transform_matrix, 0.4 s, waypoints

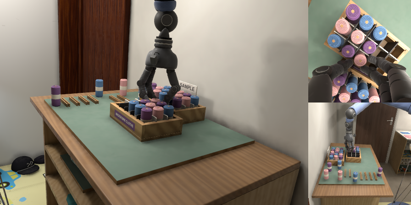R 750 -88 100, -3 -3 -100, -75 66 1, 30, tips 0 -30 176, 15 32 178, -15 13 177. Base. Camera 479 -918 339, 29 92 -28, 96 -28 8
matrix: -0.661 -0.749 -0.034 0.750 -0.749 0.662 -0.028 -0.088 0.044 0.006 -0.999 0.100; gripper: 0.030; thumb: 0.000 -0.030 0.176; index: 0.015 0.032 0.178; middle: -0.015 0.013 0.177
base: 0.000 0.000 0.000

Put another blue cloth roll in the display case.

matrix: -0.658 -0.752 -0.027 0.750 -0.752 0.659 -0.023 -0.088 0.035 0.005 -0.999 0.100; gripper: 0.046; thumb: 0.000 -0.034 0.176; index: 0.015 0.035 0.178; middle: -0.015 0.032 0.178
